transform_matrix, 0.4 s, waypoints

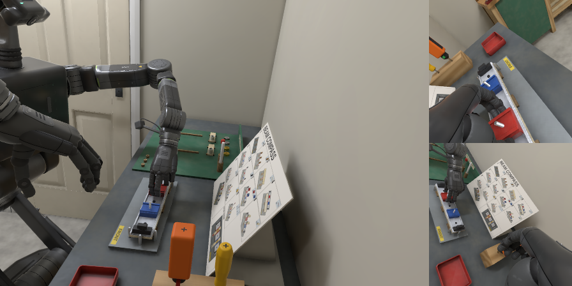R 518 -352 312, 0 0 -100, 64 77 0, 64, tips 14 7 124, 21 86 126, 4 87 126, -13 87 122, -27 89 109. L 495 37 56, -2 2 -100, -25 97 2, 38, tips 15 -20 124, 23 -72 126, 6 -72 125, -10 -43 56, -22 -42 51. Base. Camera 846 -651 593, -23 87 -43, 94 31 11
right matrix: -0.771 0.636 0.001 0.518 0.636 0.771 0.001 -0.352 0.000 0.002 -1.000 0.312; gripper: 0.064; thumb: 0.014 0.007 0.124; index: 0.021 0.086 0.126; middle: 0.004 0.087 0.126; ring: -0.013 0.087 0.122; little: -0.027 0.089 0.109
left matrix: -0.969 -0.248 -0.020 0.495 -0.248 0.969 0.019 0.037 0.015 0.024 -1.000 0.056; gripper: 0.038; thumb: 0.015 -0.020 0.124; index: 0.023 -0.072 0.126; middle: 0.006 -0.072 0.125; ring: -0.010 -0.043 0.056; little: -0.022 -0.042 0.051
base: 0.000 0.000 0.000

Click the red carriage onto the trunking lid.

right matrix: -0.771 0.637 0.000 0.518 0.637 0.771 0.001 -0.351 0.001 0.001 -1.000 0.312; thumb: 0.015 0.007 0.124; middle: 0.004 0.087 0.125; ring: -0.013 0.087 0.121
left matrix: -0.969 -0.248 -0.017 0.494 -0.249 0.968 0.019 0.037 0.012 0.023 -1.000 0.042; gripper: 0.023; thumb: 0.018 -0.054 0.113; index: 0.022 -0.055 0.121; middle: 0.006 -0.056 0.119
